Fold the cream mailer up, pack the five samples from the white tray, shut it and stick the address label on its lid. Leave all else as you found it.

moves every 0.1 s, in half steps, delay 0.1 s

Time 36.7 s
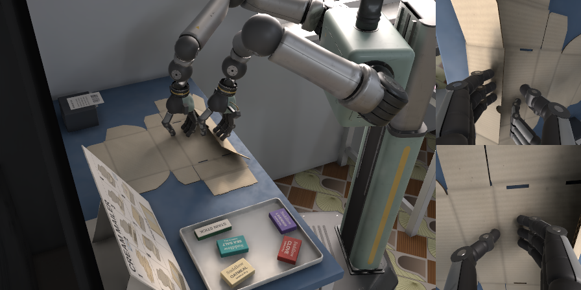C538 R471748582495600497591506541028t500477645i523523647m500523647r477523647e515649641 L499737568470594486414467461041t500529645i523468649m500470649r477473648e529627518

Ri500504502 L505490502497500506500m500501498
Ri500503502m500505502 L503490501498500505500m500502498r500502499
Rr500510503 L496498497r500501499
Rm500505502 L490508494m500501499
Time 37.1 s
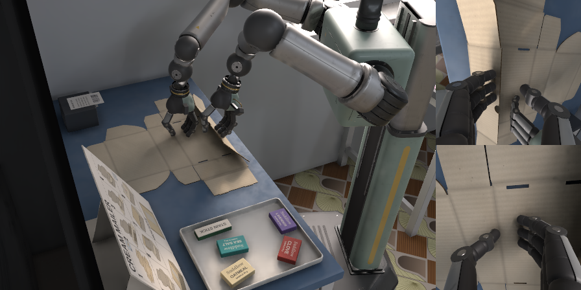C538 R471748583494600497591506541028t500477645i523523647m500523647r477522647e515649641 L499735569466593485415463462039t500529645i523471647m500472647r477473647e530626519

Ri500503502m500505502r500510503 L485514492
Rm500505502r500510503 L485516492498500501500r500502499
Ri500503502m500504502 L488518495
Rr500510503 L490520494
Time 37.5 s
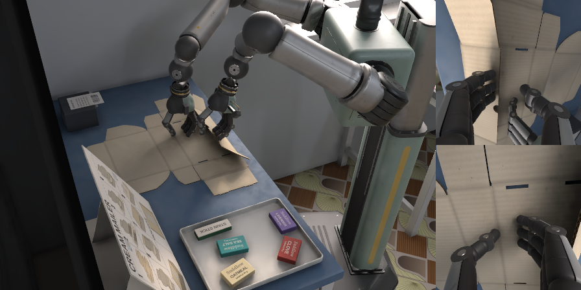C538 R472748583494600497591506541027t500477645i523522647m500522647r477522647e515649641 L497737568466593485415463462038t500529645i523472647m500473646r477472646e529628519

R505524502i500503502r500510503 L490522494i500501500e496510505
R504522500 L487526493e495512507
R504518500 L485528492m500498501e493516508
R504516500 L484530491i500499501m500497502e492518507
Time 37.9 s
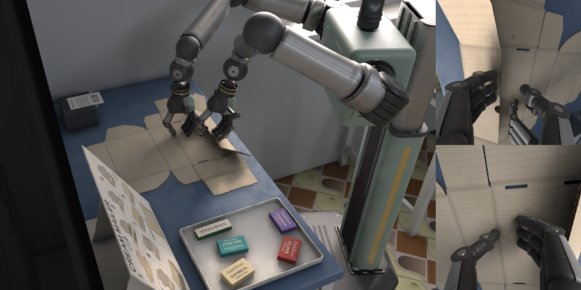C538 R472748583494600497591507541026t500477645i523521647m500521647r477521647e515649641 L497738568468594486414465462037t500529645i523473645m500474645r477473645e528628519

L484532491e493518508
Rm500506502 L481536490i500498502m500496503r500500502
Ri500505501 L480538488m500495503
R502516499 L480540488i500497503r500499503
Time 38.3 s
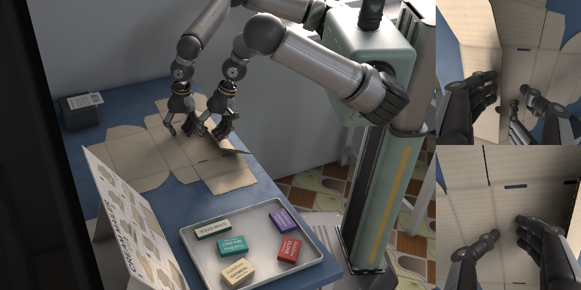C538 R472748583493600497591507541026t500477645i523520647m500521647r477521647e515650641 L497739568469594486414466462036t500529645i523474645m500475645r477474645e528629518

Lm500494504
L480540488
Li500496504m500493505r500498504
Rm500506501 Lm500492505
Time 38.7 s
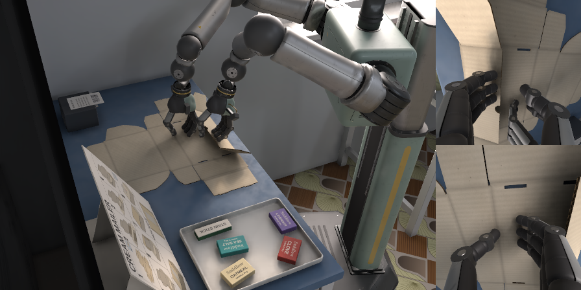C538 R472747583493600497591507541026t500477645i523522647m500521647r477522647e515650641 L497739567469594487414466462036t500529645i523474645m500475645r477474645e528629518

R495504498i500504500 L495504498500500500500i500495504
Lm500491504r500498503
Ri500502500r500508502
Ri500498500m500501500r500504501 Li500499500r500500501
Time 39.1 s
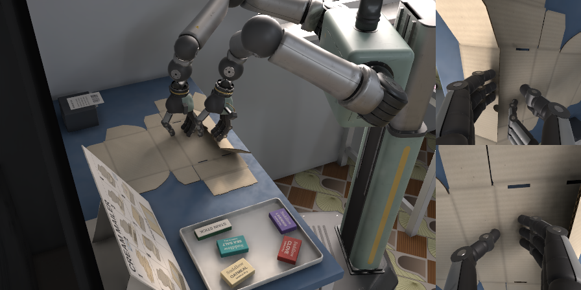C538 R471747582495600497591506541032t500477645i523525647m500526648r477527648e515649641 L496738567471595488413469462040t500529645i523470649m500471648r477471648e528628516

Ri500496500m500499500r500502501 Lm500494501
Rm500498500r500502501 Li500500499r500501500
Rm500497500r500502501 Li500501499
Ri500499499m500497499r500501500 L497516499i500502499m500494501
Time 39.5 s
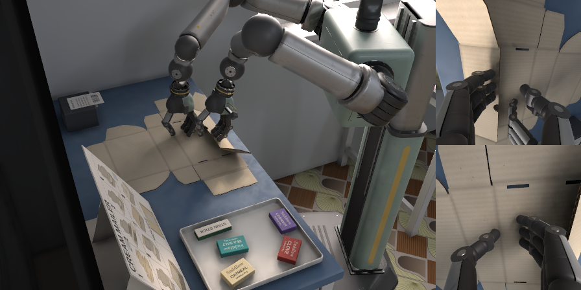C538 R471747582494600497591507541030t500477645i523521647m500525648r477525648e515649641 L496738567470595487413467462039t500529645i523470648m500472648r477471648e528628517

R498488513m500497499r500501500 L497518499i500502499m500494500r500501499
R490458535m500497499r500501500 L495520498m500493500
R481444558r500498499 L497518499
R476458572r500496499 Lm500498500
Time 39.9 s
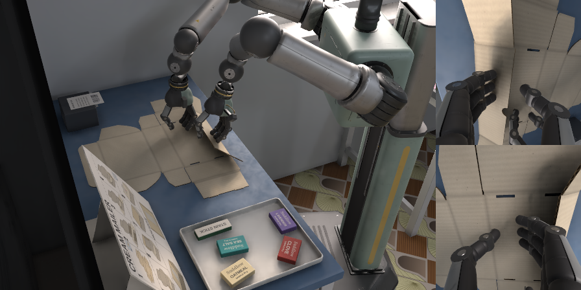C538 R469741590494600497591507541027t500477645i523521646m500522647r477525648e517645647 L495741567470594487414467462044t500529645i523472647m500467648r477472647e528629517

R472478582 Lm500504499
R469490585 Lm500505499
R465498587 L502500499500500500500
R464500588 L502500499
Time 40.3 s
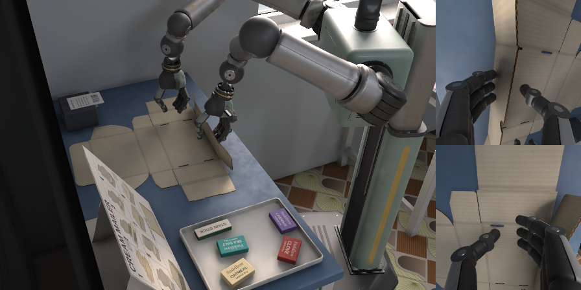C538 R461738608494600497591507541027t500477645i523521646m500522647r477522647e520644656 L495741567469594487414466462040t500529645i523472647m500471647r477472647e528629518

R472500586501500502500
R484498588e515498535 Lm500501500
R513498577e523494547 Lr500500499
R548500563e535496565
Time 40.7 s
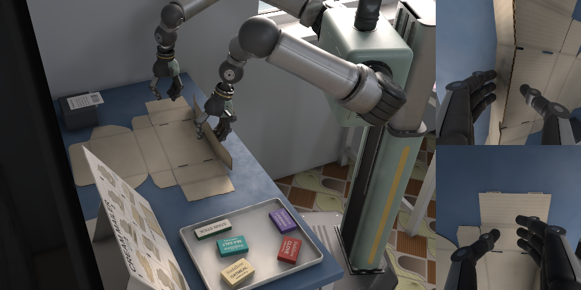C538 R458738627493600497591507541027t500477645i523521646m500521647r477522647e525643665 L495741567469594487414467462039t500529645i523472647m500472647r477472647e528629518

R574504548e545500574
R586502540e548502572
R580504509e536502549
R558506464
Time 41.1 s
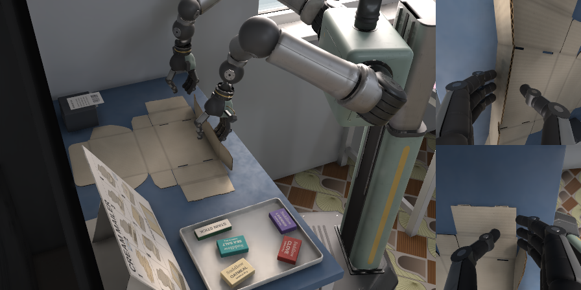C538 R475739635492600497591508541027t500477645i523521646m500521647r477522647e535643681 L496741567469594486414466462039t500529645i523472647m500472647r477472646e528629518

R538502448 Lr500500501
R526490461
R523482479
R521480484 Lr500501500
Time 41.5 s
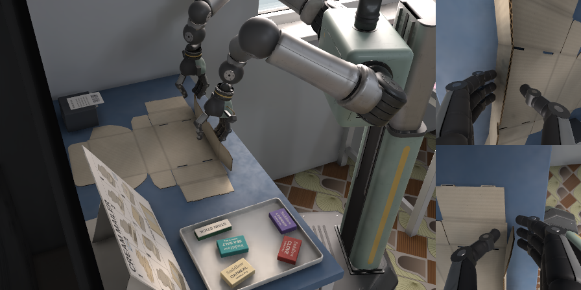C538 R481737627493600498591508541027t500477645i523521646m500521647r477522647e534642680 L495741567469594487414467462039t500529645i523472647m500472647r477471647e528629518

R520484482
R519488481
R512490484 L501500497
R507494492 L501502497
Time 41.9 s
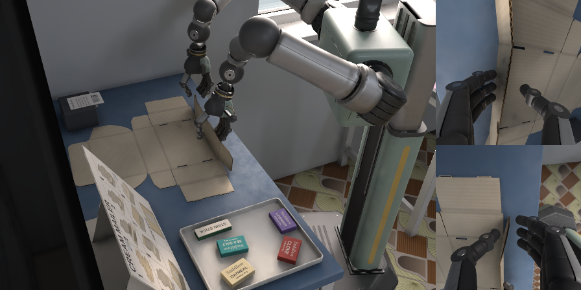C538 R484735624493600497591508541027t500477645i523521646m500521647r477522647e535641679 L495741567469594487414467462039t500529645i523472647m500472647r477472647e528629518

L501504497
L499504498
L499504498
L501504497
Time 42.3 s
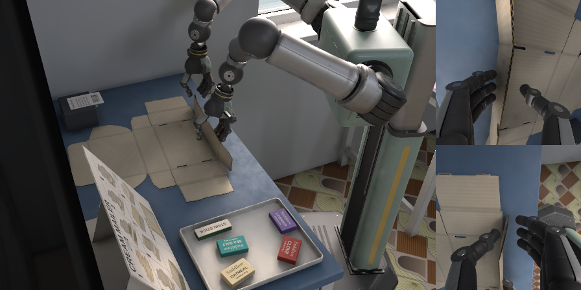C538 R485734623493600497591508541027t500477645i523521646m500521647r477522647e535641679 L495742567469594487414467462039t500529645i523472647m500472647r477472647e527630518

L501504497
L500504496
L500504496
L499504498
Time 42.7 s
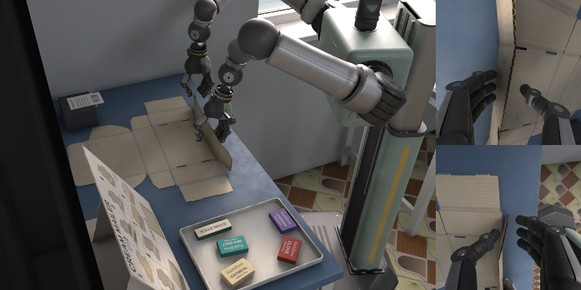C538 R485734623493600497591508541027t500477645i523521646m500521647r477522647e535641679 L495743567469594487414467462039t500529645i523472647m500472647r477472647e527631518

L499504498r500501499
hold
L501502497
hold
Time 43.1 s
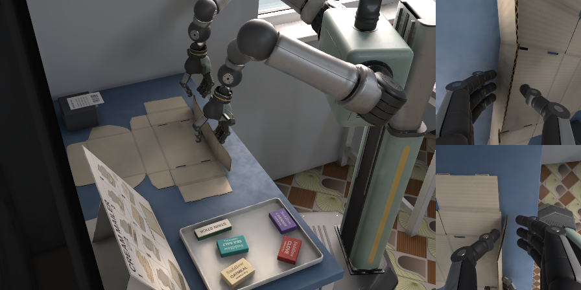C538 R485735623493600497591508541027t500477645i523521646m500521647r477522647e535641679 L494744567469594487414467462039t500529645i523472647m500472647r477472646e527631518

hold
hold
Lr500501501
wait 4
R500498496 L504498495r500500499
Lr500499500
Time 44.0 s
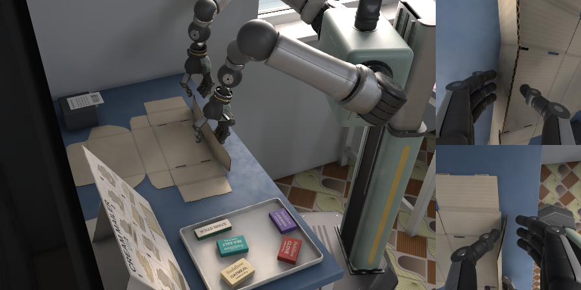C538 R484735623493600497591508541027t500477645i523521646m500521647r477522647e534641679 L494744567469594487414467462039t500529645i523472647m500472647r477473647e527632518

R503498496
hold
hold
hold
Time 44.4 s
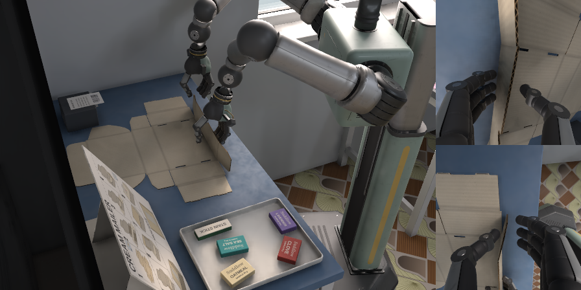C538 R484735623493600497591508541027t500477645i523521646m500521647r477522647e534641679 L494744566469594487414467462039t500529645i523472647m500472647r477472647e527632518

R502480499502502499500t500499500i500502500m500501500r500501500 L523460508503502496500
R504464500501504497500 L535422515504502491500
R519462501501504497500 L513406507505502488500e527448474
R532474508501504497500 L474416494505504488500
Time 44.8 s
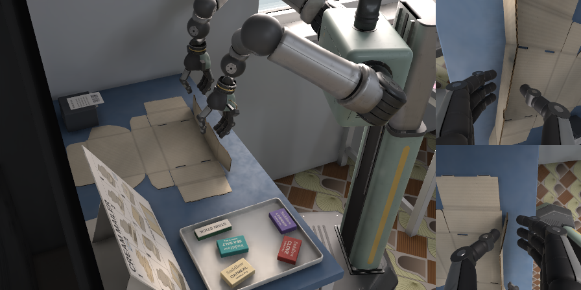C538 R485730623494600498592506539028t500476645i523522646m500522647r477522647e535639679 L499733569473596489412471463039t500529645i523472647m500472647r477472647e529627515

R537486509501504497500e519478510 L430446481505504488500
R538496511503504496500e518476508 L405482472505504488500t500498500i500502500m500502500r500502500
R535508510503504496500e512492509 L391498468505504488500t500495500i500506500m500505500r500505500
R533520510501504497500e507506510 L394506469503502489500r500505500
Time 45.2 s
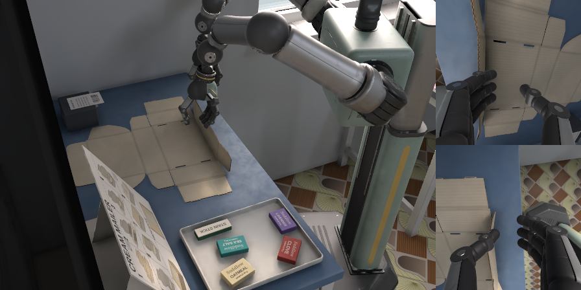C538 R494728626496600499593504536029t500476645i523523646m500522647r477522647e540635682 L479724563483598493408482465036t500528645i523474647m500473647r477473647e530624510

R522530506501504497500 L413532474504502491500t500495500i500505500m500505500r500505500
R510536501501504497500 L435564481505504493500t500497499i500502499m500502499r500502499
R503540496503504496500 L464592488504504491500t500490497i500505498m500505499r500505498
R495538496t500498500i500501500m500502500r500501500 L487602493504504491500t500499500i500501500m500499500r500501500
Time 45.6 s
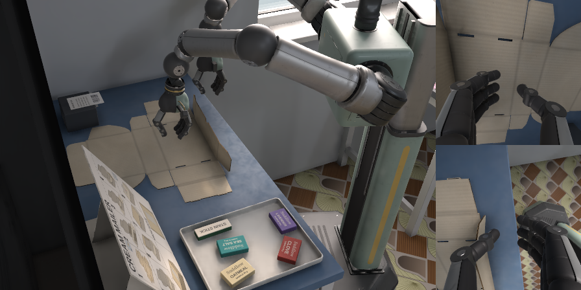C538 R496736627499600500594501534029t500476645i523523646m500522647r477522647e538638682 L465737559491600496406491466026t500522644i523479646m500478646r477478646e524637514

R470522496501502497500t500496500i500504500m500504500r500504500 L502586499t500495499i500503500m500502500r500503500
R446506493t500499500i500501500m500501500r500501500 L504558500t500503502i500499501m500500501r500499501e485552497
R440498482t500496500i500504500m500504500r500504500 L504528498t500503501
R445500471t500498500i500501500m500501500r500501500 Li500497501
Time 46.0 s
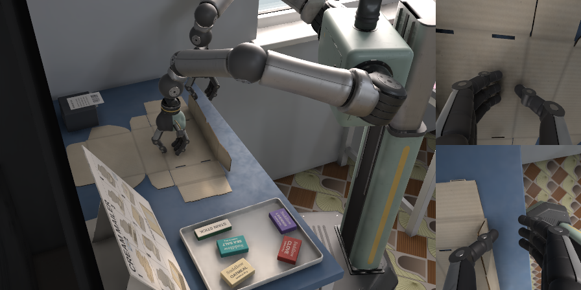C538 R487739625500600500595500533033t500474645i523525646m500525647r477525647e532640676 L465749559493600498406493467022t500521645i523482645m500481645r477482645e521646514

R452500458t500494500i500504500m500504500r500504500 Li500496502m500498502r500496502
R461500449t500496500i500501500m500501500r500501500 L501518497500500500500i500495502m500497502r500495502
R472498440t500493500i500504500m500504500r500504500 Li500494502
R483498436t500496500i500501500m500501500r500501500 L503518496m500496502r500494502
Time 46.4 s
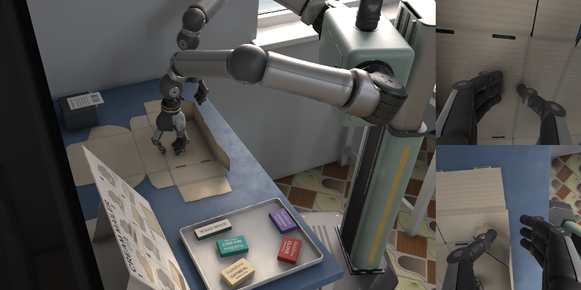C538 R478739615500600500595500533040t500470645i523528646m500528647r477528647e525641665 L465749559494600498406494467025t500523645i523482645m500480645r477481645e521646514

R495498437 Li500494503m500496503r500494503
R509500441t500501500i500498500m500497500r500497500e485496460 Li500493503r500494503
R521500447t500505500i500495500m500495500r500498500 Li500493503r500493503
R527498458t500507500i500494500m500499500r500499499 Li500493503
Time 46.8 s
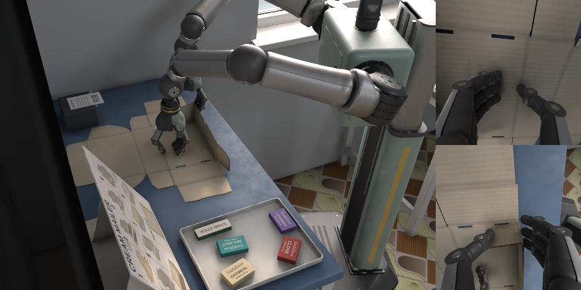C538 R480739603500600500595500533041t500469645i523527646m500528647r477528647e522640656 L464748559494600499406494467026t500523645i523481646m500479646r477481646e521646514

R529498470t500509500i500492500 Li500492503m500496503r500493503
R530498484t500499500i500490500 Lr500493503
R523500492t500505499i500499500m500496499r500497500 Li500492503r500493503
R516500496t500513495i500496498m500490497r500491498 Lr500493502
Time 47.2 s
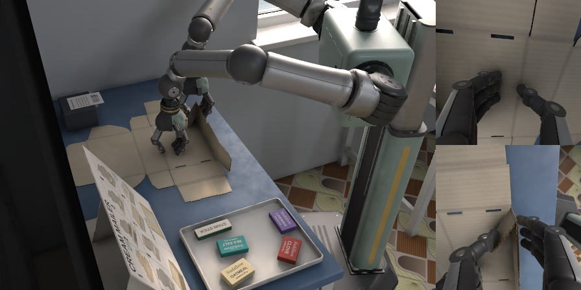C538 R485739598500600500595500533036t500474645i523519647m500527647r477528646e522640656 L464748559494600499406494467026t500523645i523480646m500479647r477480647e521646514

Rt500515495m500490498 Li500492502r500492502
Rt500515495i500496498m500492498r500492498 Li500491502
Rt500505499m500498500r500498500
Rt500506499i500491498m500494499r500495500 Lr500492502
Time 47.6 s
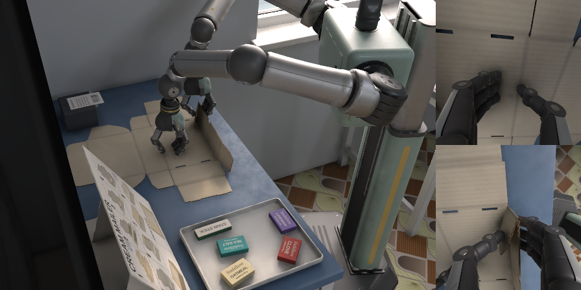C538 R487739598500600500595500533014t500487641i523518645m500518645r477519644e522640656 L464748559494600499406494467026t500523645i523480646m500479647r477480647e521646514

Rt500506498i500490497m500492498r500494499
Rt500510497i500489497m500491498r500493499 Li500491502
Rt500509496i500492497 Lr500491502
R497498499t500510497i500491498m500492499r500494499
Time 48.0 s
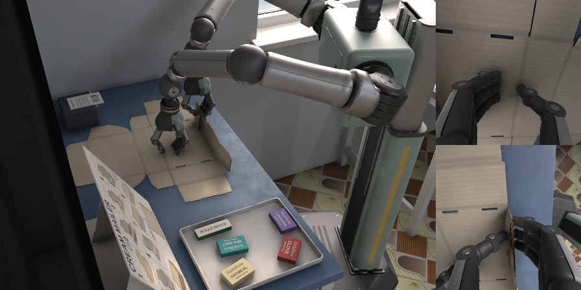C538 R487740598500600500595500533004t500491641i523512644m500513644r477513644e522640657 L464748559494600499406494467026t500523645i523479646m500479647r477480647e521646514

Rt500511495i500489497m500491497r500493498 Li500491502
Rt500513494r500492497
Rt500514493i500487495m500489496r500491497
Rt500512495i500489496m500491497r500493498
Rt500517492i500486495m500488496r500490497
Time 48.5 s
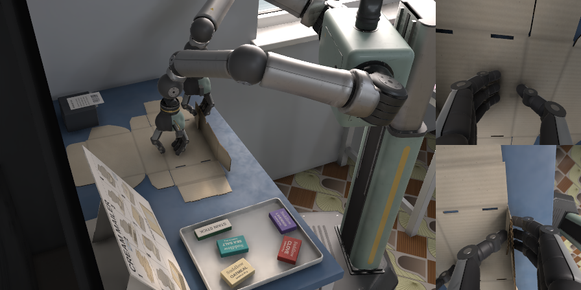C538 R486739598500600500595500533003t500491641i523511645m500511644r477511644e522640656 L464748559494600499406494467026t500523645i523479646m500478647r477479647e521646514

Rt500519490i500486494m500487495r500490496
R497500499t500510495i500493497m500494497r500495498
R491498500t500500499i500500499m500500499r500500499
R487496500t500499500i500501500m500501500r500501500 Li500491503r500491502
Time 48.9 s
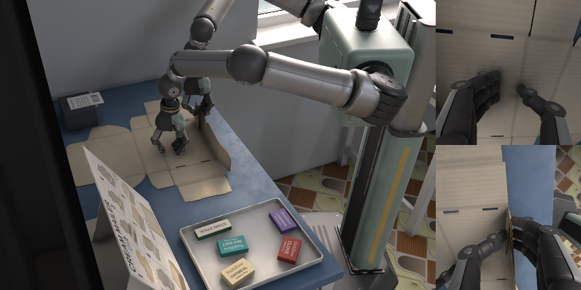C538 R486739598500600500595500533003t500491642i523511645m500511645r477511645e522640656 L464748559494600499406494467026t500523645i523479646m500479647r477479647e521646514

R485496501r500501500
R485494501t500499500i500501500m500501500r500501500
R484494500 Lr500491501
R488482500t500498499i500501499m500502499r500502499
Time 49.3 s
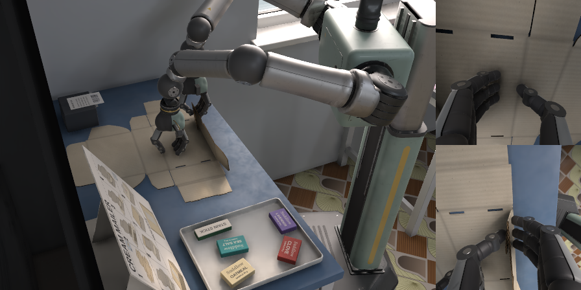C538 R483738598500600500595500533008t500489642i523514646m500514645r477514645e521640655 L464748559494600499406494467026t500523645i523479647m500478647r477478647e521646514

R490460503t500492501i500506500m500505500r500506500 Lr500492501
R494442506t500487502i500511500m500511500r500512500 Lr500494501
R498438505t500485503i500514500m500514501r500514501
R487448509499512498500t500488502i500509500m500509501r500508501e511470496 Lr500496501
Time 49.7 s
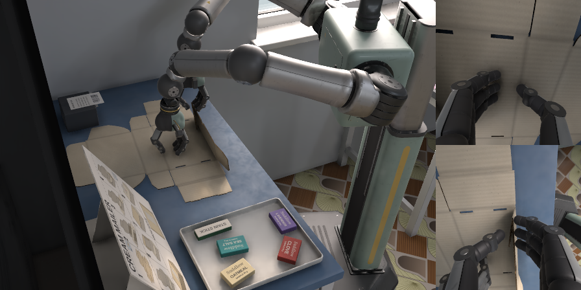C538 R481729600500600500595500533023t500481643i523522646m500522645r477522645e524635656 L464748559494600498406494467026t500523645i523479647m500479647r477475646e521646515

R466472516498536496500i500504500m500504501r500503501e505476484 Lr500497501
R451488520497554495500i500500501e495494478 Lr500498502
R445492521498560492500t500497501 Lm500497501
R443492522498560492500 Lr500499502
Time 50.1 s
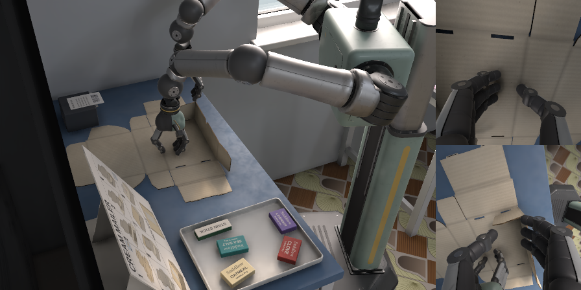C538 R474724603503600498600497505038t500472644i523528646m500528646r477528646e524633653 L464748559494600498406494467026t500523645i523479647m500479647r477476647e521646515

R441494521497560495500 Lm500496501
R441502516497558495500e483514461 Lr500500501
R439510513497558495500e478520451 Li500490502
R434518504497558495500e474536444 Lr500501501
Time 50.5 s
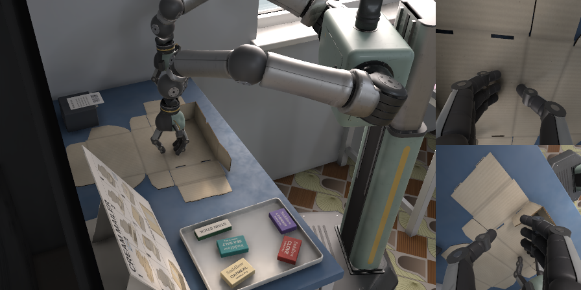C538 R461723608507599493591491460040t500471645i523528647m500528647r477528646e520637645 L464748559494600499406494467026t500523645i523479647m500479647r477476647e521646514

R437530498497558495500 L505522497
R439538492497560495500 Lr500502502
R441542491497558495500e475572413 Lm500495502
R442544493497556495500e482580405
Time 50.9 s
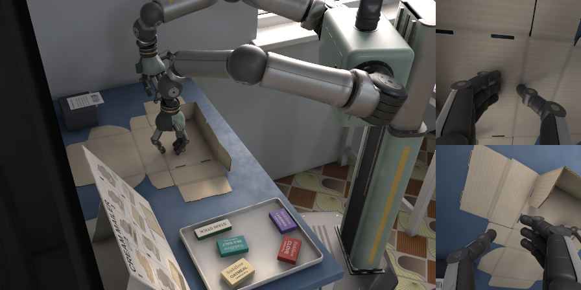C538 R447730607508599487564485425040t500470645i523528647m500528647r477528646e514650630 L464748559494600499406494468025t500523645i523479646m500480646r477476647e521646514

R447536490497552495500e489570426 Li500490503r500503502
R466522491496534497500e497544465
R487508498498514501500e499516494 Lm500494501
Re499504503 Lr500504501
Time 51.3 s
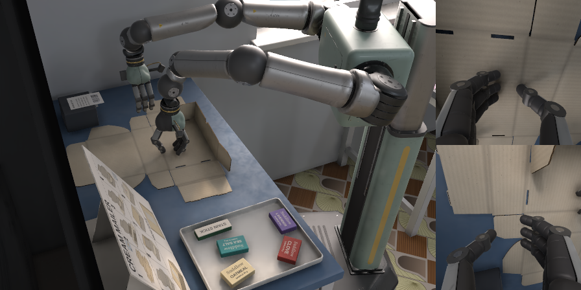C538 R438737605507598482538481409040t500470645i523528647m500528647r477528646e513659620 L464748559494600499406494468026t500523645i523478647m500479647r477477647e521646514

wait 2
Lr500504500
R502500499 Lm500497501
hold
R504502500 Li500491502r500505500
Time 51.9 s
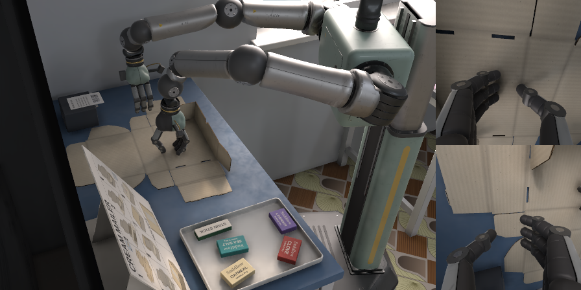C538 R437737606506598482537481409040t500470645i523528647m500528647r477528646e513659621 L464748559494600499406494468027t500523645i523478647m500478647r477477647e521646514

Lm500498501
hold
R502500499 Li500491503
Lr500505500
R506500503 L504522500 B501499501
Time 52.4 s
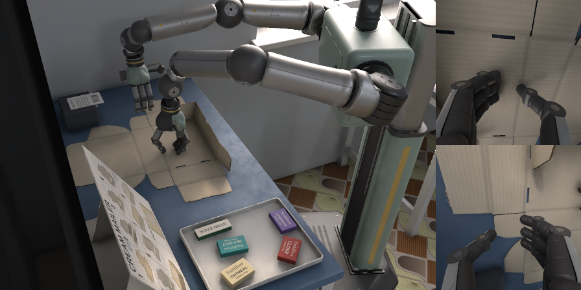C538 R438737606506598482537481409040t500470645i523528647m500528647r477528646e513659621 L465748559494600499406494468027t500523645i523479646m500478647r477478647e521646514

R512500509500502500500 L509522504496500502500m500498501 B503498505
R517502518500504500500 L513522511496502502500r500505500 B505497509
R520504521502506499500 L514522513496504502500m500498501r500505500 B507496511
R522502520e502482549 L514522513 B507496511
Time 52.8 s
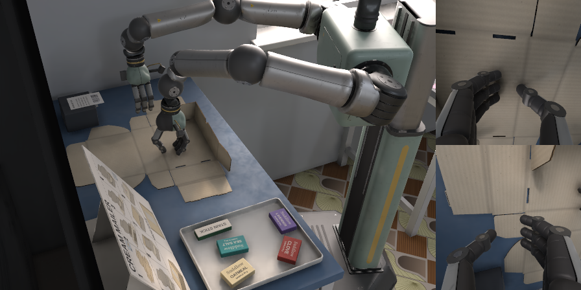C538 R438738606506598483537481409040t500470645i523528647m500528647r477528646e510656627 L465748560495600499405494468026t500523645i523480647m500479646r477479647e520646514

R519500517500504500500e504484545 L512522509499502503500 B506496509
R513498511e504490528 L510522506 B504497506
L505522502i500490503
hold
